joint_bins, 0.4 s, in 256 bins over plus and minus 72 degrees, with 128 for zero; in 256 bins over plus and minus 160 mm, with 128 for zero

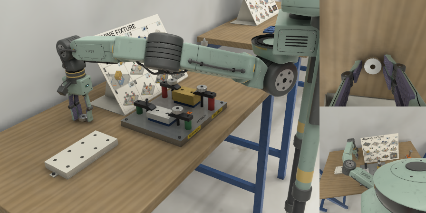R joints -45 112 108 69 63 82 -100, 840 122 22, 0 -1 -100, 99 -16 0, 46. Torso joints 609. Base. Camera 193 1017 581, 33 -83 -45, -94 -34 -6

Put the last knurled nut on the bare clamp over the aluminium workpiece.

128 128 128 128 128 128 128 66 128 128 128 128
